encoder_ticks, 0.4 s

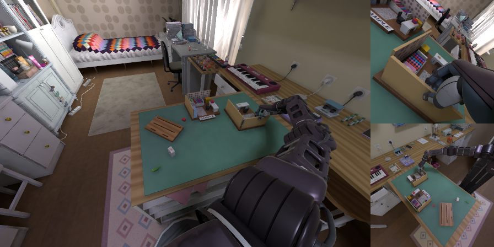R joints 157 108 -144 36 102 -56 -50, 264 -724 97, 6 2 -100, 93 -38 5, 0, tips 14 32 104, 24 44 105, 6 44 104, -9 36 47, -18 35 43. Torso joints 665. Base. Head -38 46. Camera 111 -53 602, 55 -43 -72, -62 -79 0
3836,3274,406,2462,3206,1409,1482,0,14,32,104,24,44,105,6,44,104,-9,36,47,-18,35,43,665,0,0,2048,1615,2572

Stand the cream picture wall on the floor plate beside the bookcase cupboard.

3813,3275,425,2479,3202,1406,1494,13,13,27,104,21,54,105,6,53,105,-9,36,50,-18,34,46,665,0,0,2048,1615,2572
